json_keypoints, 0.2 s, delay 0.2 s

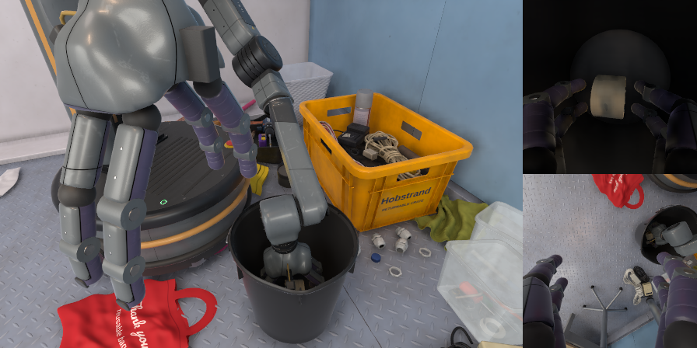R 533 -429 567, 0 0 -100, 0 100 0, 151, tips 22 -87 176, 22 87 176, -22 87 176, -22 -87 176. L 532 -127 48, 12 6 -99, -88 -45 -14, 79, tips 22 49 175, 22 -49 175, -22 -49 175, -22 49 176. Camera 708 -593 751, -40 73 -56, 89 45 -5
{"right": {"points": [533.1, -429.2, 687.4, 533.2, -514.8, 567.3, 533.3, -343.5, 567.4], "thumb": [22.1, -87.4, 176.0], "index": [22.1, 87.3, 176.0], "middle": [-22.1, 87.3, 176.0], "ring": [-22.1, -87.2, 176.0]}, "left": {"points": [517.1, -135.2, 166.7, 488.1, -149.6, 41.1, 575.1, -105.1, 54.6], "thumb": [22.1, 48.9, 175.4], "index": [22.1, -48.9, 175.3], "middle": [-22.1, -48.9, 175.2], "ring": [-22.1, 48.7, 175.6]}}

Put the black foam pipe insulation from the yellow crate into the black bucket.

{"right": {"points": [533.2, -429.0, 687.5, 533.3, -514.7, 567.5, 533.4, -343.4, 567.5], "index": [22.1, 87.2, 176.1], "middle": [-22.1, 87.2, 176.1], "ring": [-22.1, -87.2, 176.1]}, "left": {"points": [516.5, -136.8, 193.1, 487.2, -151.5, 67.4, 574.9, -106.7, 81.1], "thumb": [22.1, 49.2, 175.4], "index": [22.1, -50.0, 176.3], "middle": [-22.1, -49.8, 176.2], "ring": [-22.1, 49.2, 175.6]}}
